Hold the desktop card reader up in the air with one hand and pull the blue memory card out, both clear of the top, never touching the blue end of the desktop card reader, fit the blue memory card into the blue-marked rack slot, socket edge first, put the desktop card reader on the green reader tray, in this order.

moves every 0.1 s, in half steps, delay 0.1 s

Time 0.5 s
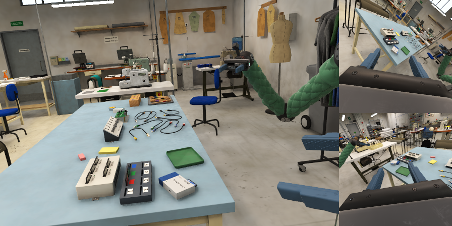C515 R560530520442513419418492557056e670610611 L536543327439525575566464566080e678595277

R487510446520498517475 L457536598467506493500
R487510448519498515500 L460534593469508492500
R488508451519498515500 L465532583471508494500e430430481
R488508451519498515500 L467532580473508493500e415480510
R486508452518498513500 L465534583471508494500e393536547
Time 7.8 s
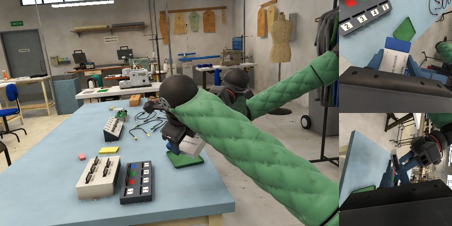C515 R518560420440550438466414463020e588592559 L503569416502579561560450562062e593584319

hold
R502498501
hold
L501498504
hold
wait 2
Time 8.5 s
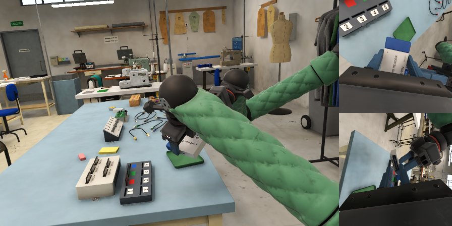C515 R519560420440550438466413463020e588592559 L503569417502579561560450562062e593584319

R496502495
R490508486
R484512482
R484510482
R488508487
R491504492 L503496503
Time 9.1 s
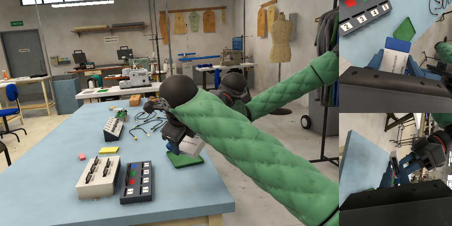C515 R515563417440550438466414463020e587593556 L502569417502579561560450562062e593584319

R495502495
hold
R502498499
R502498501500500500480
hold
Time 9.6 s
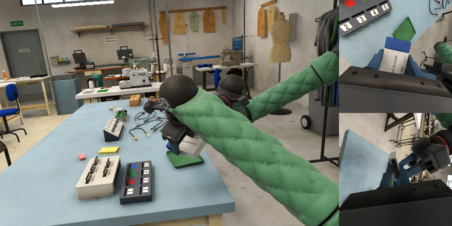C515 R514564415440550438466413463020e587593554 L503569417502579561560450562062e593584319

R502496501
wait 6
R503494503
hold
hold
hold
R505494505
R508492506
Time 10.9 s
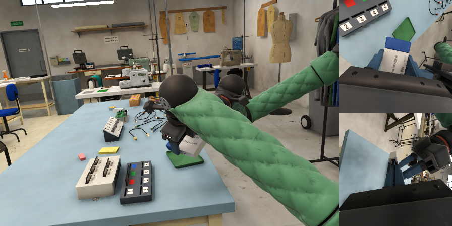C515 R514564415440550438466414463002e587593554 L503569417502579561560450562062e593584319

R511488509
R515486515
R518482520
R521480521
R521480521
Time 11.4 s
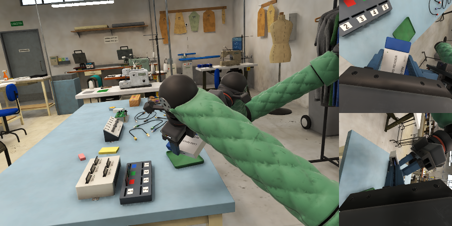C515 R516562418440551438466414463002e587592556 L503569417502579561560450562062e593584319

R520482519
R517486516
R514488513
hold
hold
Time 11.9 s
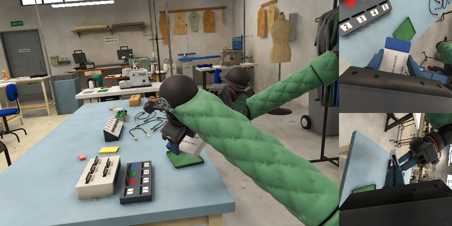C515 R520559421440550438466413463002e588591560 L503569417502579561560450562062e593584319

hold
R505494519500502494500
R505492538502504485500
R494490558504506476500
R479492564504508470500
R457498560507512467500e486470508
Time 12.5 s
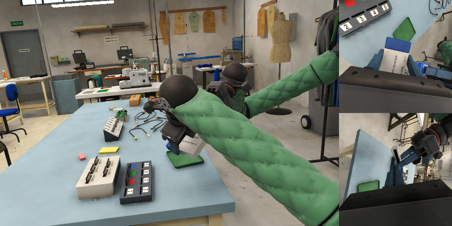C515 R520558428443556440457418463002e588588564 L503569417502579561560450562062e593584319

R440504551509514464500
R429508537509514464500
R426510532509514466500
R424512524510516468500
R424512520510516468500
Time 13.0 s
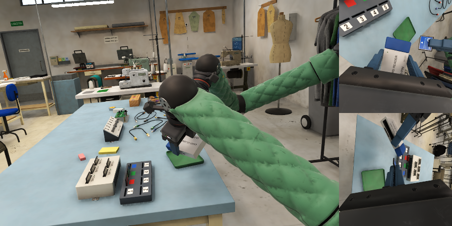C515 R504560439458576450430438465002e582579563 L502569417502579561560450562062e593584319

R425514513512518468500e460464439
R427516513512518470500e461464436
R427520508515518471500e461462430
R425522507515520471500
R428524504515520473500
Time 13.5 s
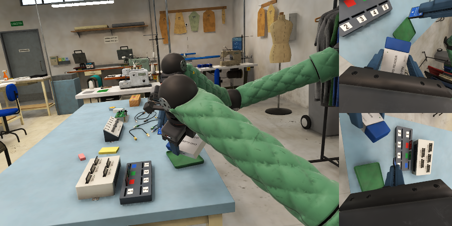C515 R484565443476590464411464472002e573569550 L503569417502579561560450562062e593584319

R428526504516520475500
R428528504518520474500
R432532501518520476500
R437538499517520479500
R448542500514516484500
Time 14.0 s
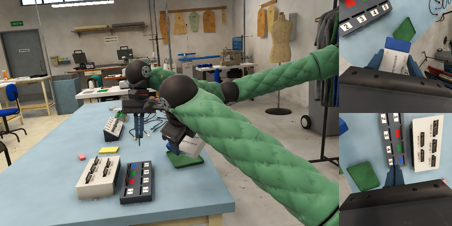C515 R465573443495598480401492485002e564555530 L503569417502579561560450562062e593584319

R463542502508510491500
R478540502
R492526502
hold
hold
